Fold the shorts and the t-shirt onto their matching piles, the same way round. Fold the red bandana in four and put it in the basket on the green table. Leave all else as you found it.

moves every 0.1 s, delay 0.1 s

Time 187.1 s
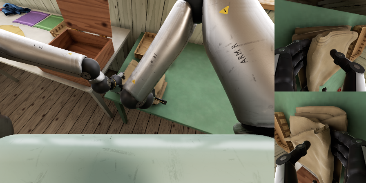C560 R519638324521580557471561426045t500468645i523531646m500531646r477531646e535522313 L478638340522579557528439574045t500532645i523470646m500469646r477469646e398539309 E500560

R498499488496500502500 L496498488495499502500
R497498483493499503500 L496497484493500503500
R495497480491499503500 L495497481491500504500
R496494481489500504500 L494494481489500505500
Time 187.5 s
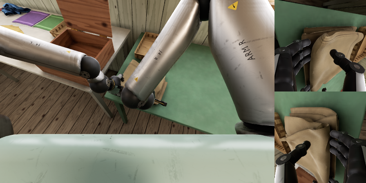C560 R518637319518584550470554421045t500468645i523531646m500531646r477531646e538521314 L476638335519585550529447579045t500532645i523470646m500469646r477469646e399537309 E500560

R497490482487500505500 L495490483487500505500
R498484485485500506500 L497484486486500506500
R500479489486500505500 L498478490486500506500e508473497
R504477494489500504500 L499476495489499505500
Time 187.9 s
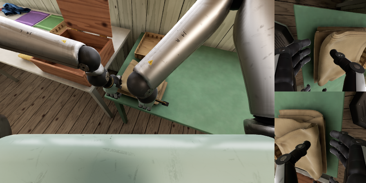C560 R516632312512594533467535412045t500468645i523531646m500531646r477531646e552517315 L474633328512594533533465588045t500532645i523470646m500469646r477469646e401530308 E500560

R507478498493500503500 L500476499492499503500
R511479501495500502500e536485491 L500477502494500502500
R515478503495500502500e539485488 L499477505495500502500
R519478504495500502500 L500477506495500502500
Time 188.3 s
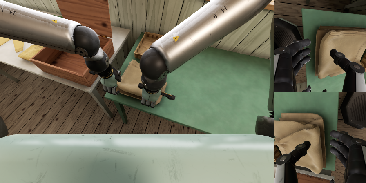C560 R520623312508597523466524409045t500468645i523531646m500531646r477531646e568510312 L473623328508597522534477591045t500532645i523470646m500469646r477469646e402521306 E500560

R522478505495500502500 L501476507495500502500
R524478506495500502500 L500477508495500502500
R524480506495500502500 L499478509495500502500
R523482506495500501500 L499481508495500502500
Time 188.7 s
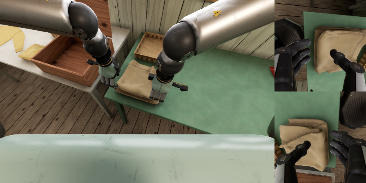C560 R528615314505599516465517408045t500468645i523531646m500531646r477531646e587506305 L473615331506599515534484593045t500532645i523470646m500469646r477469646e402515304 E500560

R522483506495501501500 L498483508496500502500
R521486506496501501500 L497485507497500501500
R521486506 L497486507498500501500
R521487506499500500500e519498484 L497487507499500501500e504492497
